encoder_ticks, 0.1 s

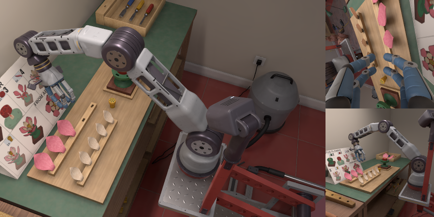R joints 3 44 69 10 100 16, 852 9 170, -53 20 -82, 77 -29 -57, 17, tips 18 -17 146, 18 16 146, -18 16 146, -18 -16 147. Torso joints 352. Base. Camera 357 687 1147, 11 -62 -78, -96 -28 9
2087,2550,2836,2160,3186,2230,17,18,-17,146,18,16,146,-18,16,146,-18,-16,147,352,0,0,2048

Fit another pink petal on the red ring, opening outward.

2025,2612,2749,2116,3220,2157,17,18,-17,146,18,16,146,-18,16,146,-18,-15,147,352,0,0,2048
